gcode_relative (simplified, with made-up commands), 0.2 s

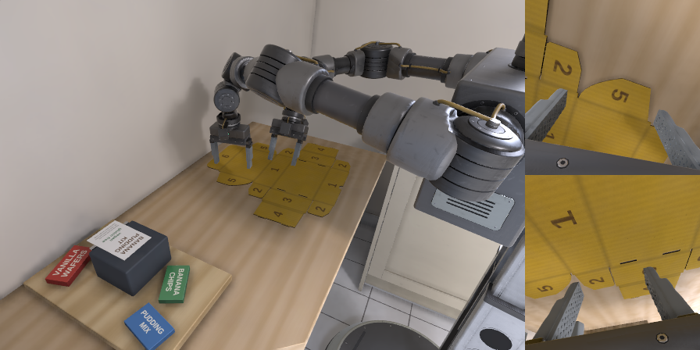R 561 37 984, -13 48 -87, -97 -24 1, 70. L 662 161 990, -6 -2 -100, 93 35 -6, 100. Base. Camera 49 785 1517, 52 -65 -55, -77 -63 3

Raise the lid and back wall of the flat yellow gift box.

T2 G91 G1 X14.4 Y-1.4 Z-8.8 A0.2 B0.0 C8.9 S100.0
